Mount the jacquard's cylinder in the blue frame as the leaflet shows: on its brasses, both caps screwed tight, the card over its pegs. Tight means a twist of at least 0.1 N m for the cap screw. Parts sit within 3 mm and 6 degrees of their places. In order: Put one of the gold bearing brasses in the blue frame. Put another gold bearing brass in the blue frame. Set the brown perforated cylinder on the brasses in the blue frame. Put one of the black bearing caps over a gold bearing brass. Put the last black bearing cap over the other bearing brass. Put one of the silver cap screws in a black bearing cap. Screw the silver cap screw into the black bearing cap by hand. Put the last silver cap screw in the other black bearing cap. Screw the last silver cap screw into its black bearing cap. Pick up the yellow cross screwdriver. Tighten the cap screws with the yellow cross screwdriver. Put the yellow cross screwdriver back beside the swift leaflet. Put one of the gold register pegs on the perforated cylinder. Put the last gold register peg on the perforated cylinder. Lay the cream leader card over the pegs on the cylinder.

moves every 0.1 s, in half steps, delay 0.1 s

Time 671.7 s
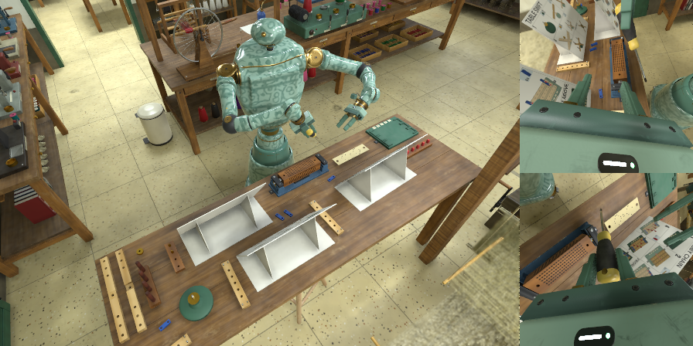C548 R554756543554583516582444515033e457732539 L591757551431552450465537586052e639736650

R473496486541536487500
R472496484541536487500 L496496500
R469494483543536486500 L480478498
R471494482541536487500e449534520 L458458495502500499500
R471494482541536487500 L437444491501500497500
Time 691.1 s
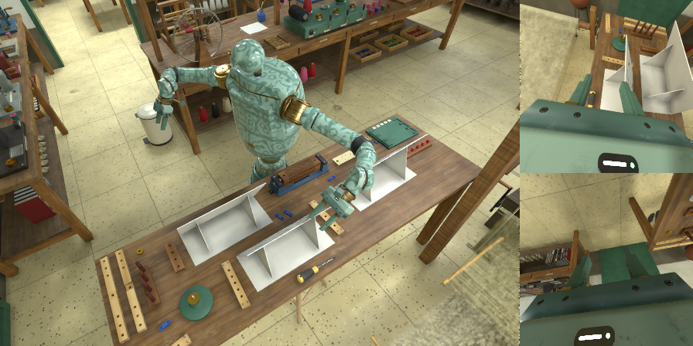C548 R365739552461588473556499417058e373715633 L537736400432562462453501588050e598726484

L409502562507514484500
L407500563507514484500
L407500563507512484500
L407500563507512484500
L411500561506512487500
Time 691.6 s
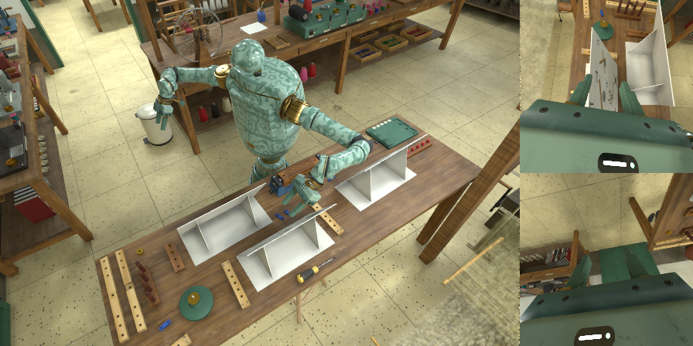C548 R365739552461588473555499417058e373715633 L512736416438574474463502593050e594719478

L417500556506512487500
L430500547505510488500
L452498533504508491500
L474498520
hold
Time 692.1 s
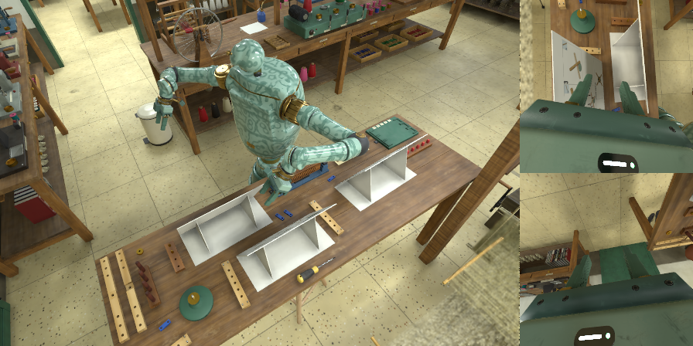C548 R364739552461588473556499417058e373715633 L493736429445582483472501596050e586708469

hold
hold
hold
B500499501
B500497505
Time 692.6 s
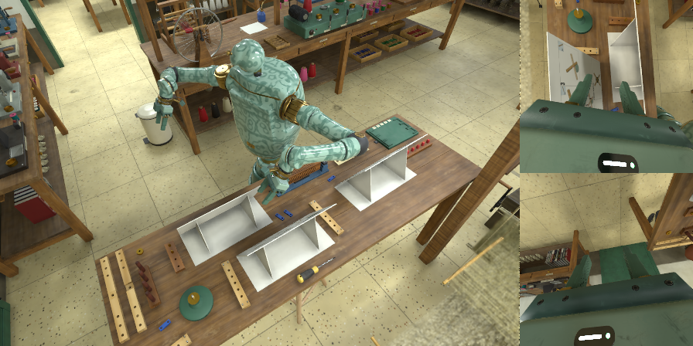C548 R365739552461588473556499417058e373715634 L492736430445582484473500596050e585708468

B500495511
B499492517
B499488523
B499484530
B499481536
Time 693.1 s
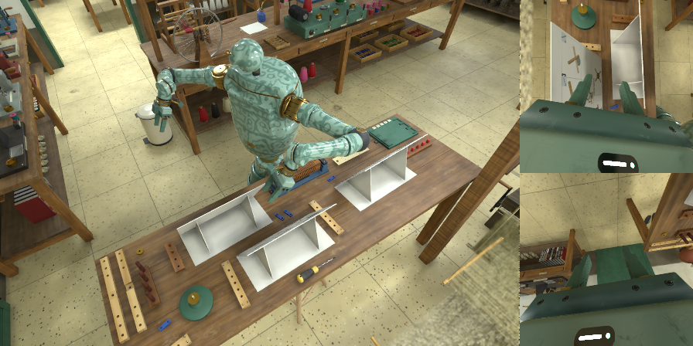C548 R364739547463588471560499420058e368715630 L498736432446582481467500594050e588708475

B499478541
B499475547
B499472553
B499470558
B499467563
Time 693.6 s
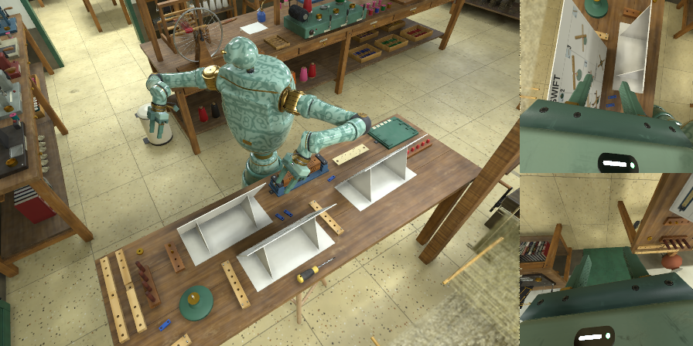C548 R362739534468588466573499431058e354715617 L513736442450582472452500588050e595708498

B499465567
B500463571
B500461574
B499459578
B499457581
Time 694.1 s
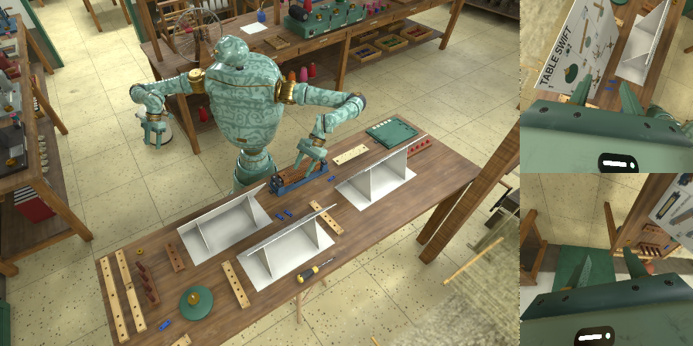C548 R364739513478588459588499452058e336715592 L533736462458582460431500573050e599708535

B500456583
B500455585
B500454588
B500453590
B500453590
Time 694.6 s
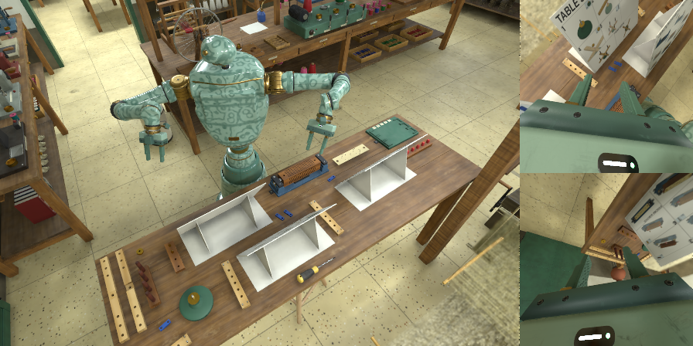C548 R374739489491588454598499481058e323715556 L550736492472582450413500548050e590708581

B500454589
B500453589
B500453589
B500453589
B500455587
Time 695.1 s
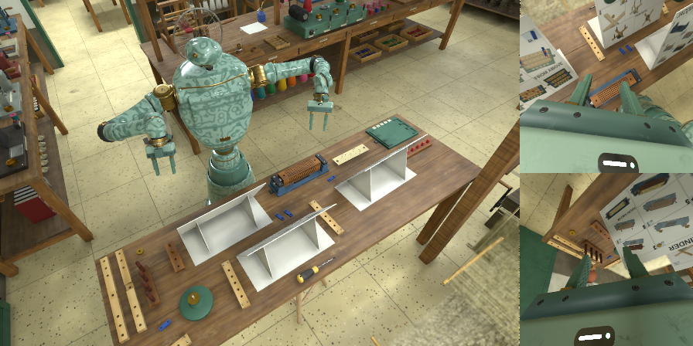C548 R391739468507588454599499513058e321715516 L557736528490582443402500518050e567708625

B500456584
B500457582
B499459578
B499460577
B499462573
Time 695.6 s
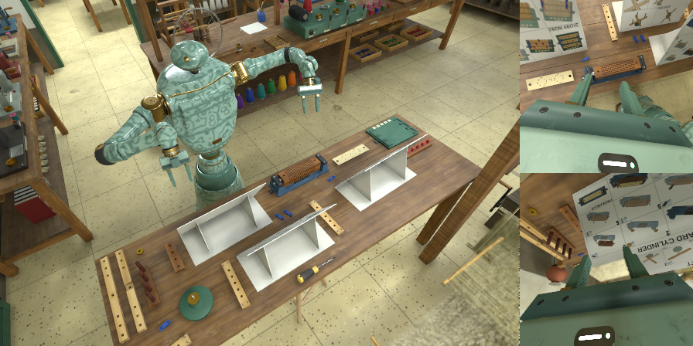C548 R412739455520588458591499541058e332715479 L553736561507582443401500488050e534708657

B500464569
B500466564
B499469559
L500500500 B499471555
B499474550
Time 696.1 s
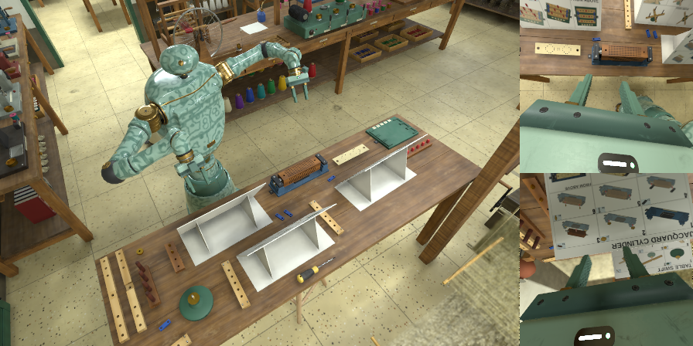C548 R431739449529588464579499562058e348715453 L544736585520582446406500465050e501708674

B499477544
B499480538
B499483532
B499486526
B499489520
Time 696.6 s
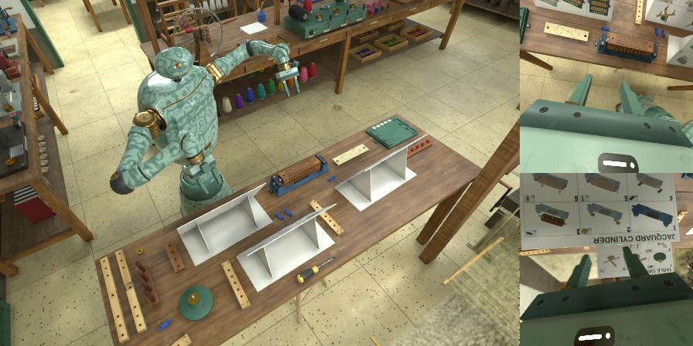C548 R443739448534588468569499572058e361715439 L535736599528582450412500452050e478708681

B500493514
B500496508
hold
hold
hold
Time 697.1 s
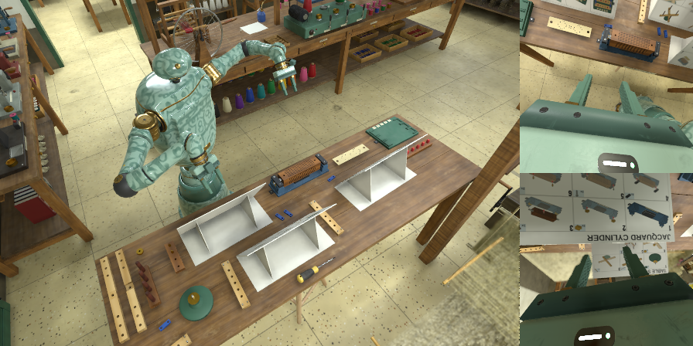C548 R446739448535588469566499575058e365715435 L532736602530582451414500449050e471708682

R477512497501478506500
R455526494504454514500
R434538490505436520500
R424542489504426523500
R420544486504422523500
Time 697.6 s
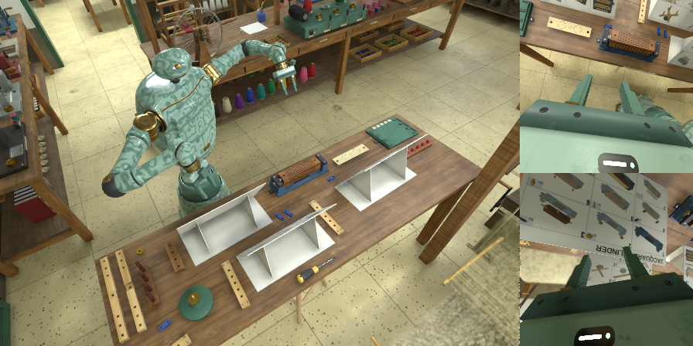C548 R436745447534593483537504593058e354716437 L532736602529582451414500449050e472708682

R420544486504422523500
R419544485505422525500
R418544486505420525495
R417544484497420523500
R416544479489422518493
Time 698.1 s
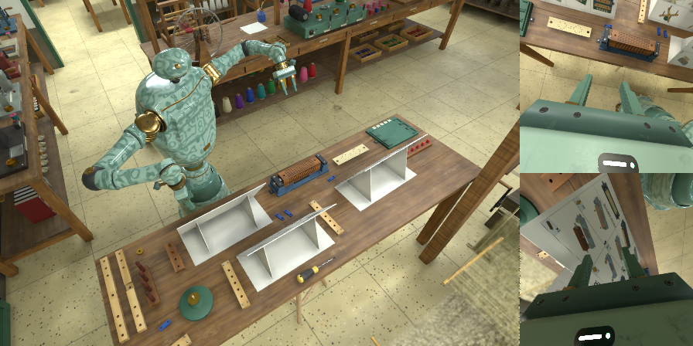C548 R415757443517599505467501594053e335711442 L532736602529582451414500449050e472708682

R418544478484420516500
R419542476481420516493
R421544476479420515500
R424544477478422513493e456474532
R430548479479420515500e462482529
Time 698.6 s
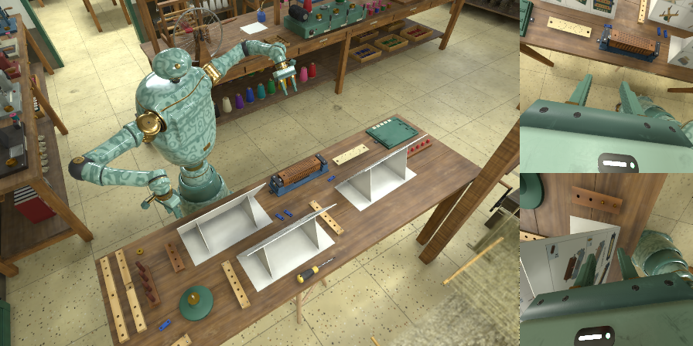C548 R395769437502600494413505549031e324703448 L532736602529582451414500449050e472708682

R437552479479422512500e466486529
R445558481479422508500e467484531
R455562482477422500500e465486535
R464568486476420495500e470492532
R472572491479420492500e476498526
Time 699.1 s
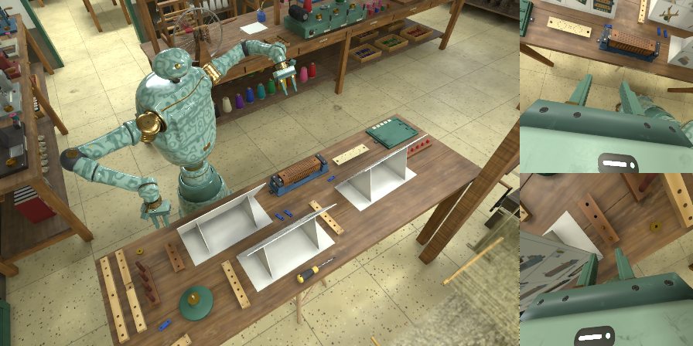C548 R381784431506597476402502481032e314699456 L532736602529582451414500449050e472708682

R480572493481424490500
R485566495481432490500
R490550499486450492500
R494530501493470495500
R497514499496486498500
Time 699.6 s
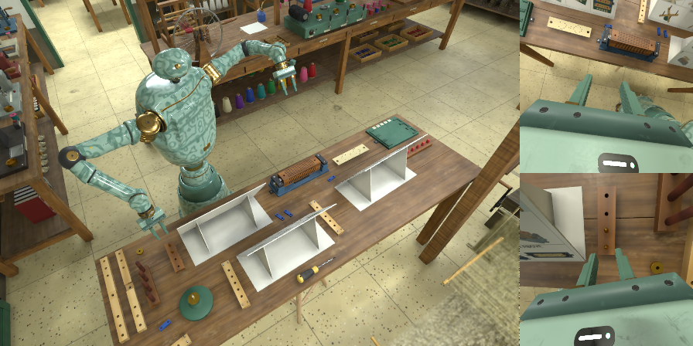C548 R377800429529591471428500430032e311699460 L532736602529582451414500449050e472708682

hold
hold
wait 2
R507528496
R516554491
R519558489
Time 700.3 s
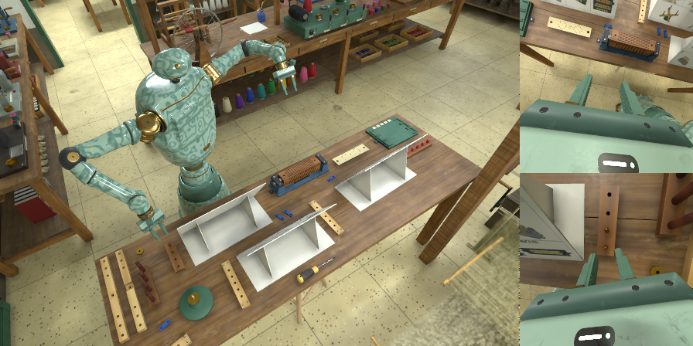C548 R377803429530591471431500428032e312701458 L532736602529582451414500449050e472708682

R515548489499498498500
R509536492
R508526493
R505514497
hold
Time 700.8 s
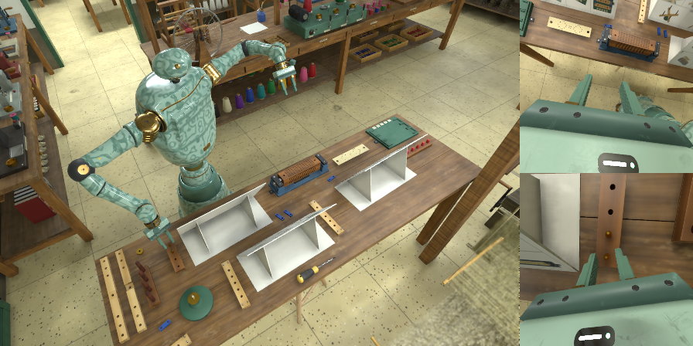C548 R381815427531590471431500427032e319709451 L532736602529582451414500449050e472708682

hold
hold
R500498500500500500476
hold
hold
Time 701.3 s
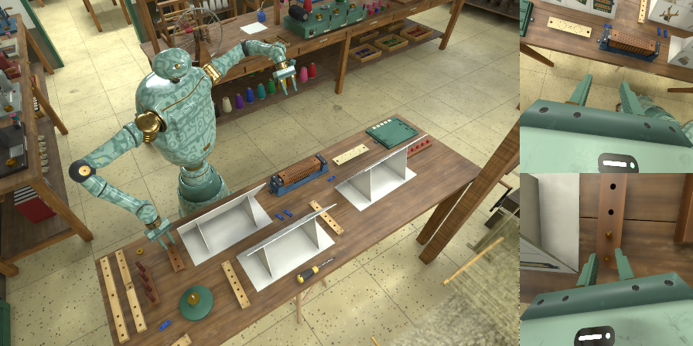C548 R381816426531590471431500427018e320710451 L532736602529582451414500449050e472708682

R498500501
hold
R499500498500500500496
hold
R500500500
hold
R500490500
